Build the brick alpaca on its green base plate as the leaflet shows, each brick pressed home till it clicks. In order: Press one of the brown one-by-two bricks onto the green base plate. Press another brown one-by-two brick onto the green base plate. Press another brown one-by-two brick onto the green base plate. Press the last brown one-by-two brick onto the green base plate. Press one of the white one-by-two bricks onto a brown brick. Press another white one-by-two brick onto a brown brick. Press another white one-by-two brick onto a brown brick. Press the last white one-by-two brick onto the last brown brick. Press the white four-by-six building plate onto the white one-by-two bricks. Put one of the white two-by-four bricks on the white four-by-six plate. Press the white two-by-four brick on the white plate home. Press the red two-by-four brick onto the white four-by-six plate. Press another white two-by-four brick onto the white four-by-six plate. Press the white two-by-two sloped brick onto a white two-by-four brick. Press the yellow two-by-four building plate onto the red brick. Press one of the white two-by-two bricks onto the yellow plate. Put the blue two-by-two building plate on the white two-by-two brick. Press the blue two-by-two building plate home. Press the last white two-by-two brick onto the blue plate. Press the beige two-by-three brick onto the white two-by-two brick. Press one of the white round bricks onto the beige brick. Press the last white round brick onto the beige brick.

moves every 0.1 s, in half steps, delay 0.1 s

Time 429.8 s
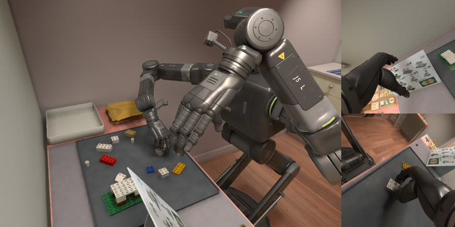C529 R494660454500600500568500427026t516526624i523568625m506567625r490540564l479539558e476600545 L514567345500600500584500554096t515512623i521394624m504394625r487393622l472396602e587575339

Rt502530489i498484495m499485494r500500497
Rl500500498
R501488498500504500500r500500497l500500498
R498472496500512500500
R493458486500522500500r500501497l500501498e499478502
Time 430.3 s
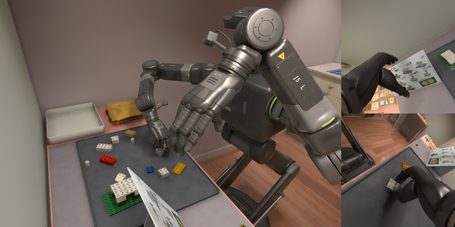C529 R494660453500600500568500426026t515527624i523567625m506567625r490540561l479540555e476600546 L514567345500600500584500554096t515512623i521394624m504394625r487393622l472396602e587575339

R485452472500532500500e494472492
R478456458500538500500r500501498l500501498
R474462450500540500500
R471468447500542500500r499501498l500501498
R469470443499542502500
